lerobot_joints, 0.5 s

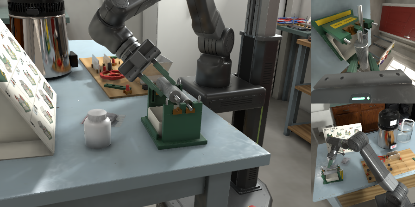R joints -35 51 54 49 90 136, 472 443 963, -57 53 -63, -71 7 70, 32. Torso joints 398. Base. Camera 823 1241 1256, -35 -86 -36, -93 37 3
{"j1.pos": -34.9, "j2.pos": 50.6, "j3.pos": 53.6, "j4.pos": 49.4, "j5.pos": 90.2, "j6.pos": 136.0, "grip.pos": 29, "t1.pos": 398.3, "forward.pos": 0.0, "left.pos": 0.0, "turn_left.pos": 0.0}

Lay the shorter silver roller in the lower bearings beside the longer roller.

{"j1.pos": -34.7, "j2.pos": 51.9, "j3.pos": 53.8, "j4.pos": 49.7, "j5.pos": 90.2, "j6.pos": 134.7, "grip.pos": 0, "t1.pos": 398.5, "forward.pos": 0.1, "left.pos": 0.0, "turn_left.pos": 0.0}
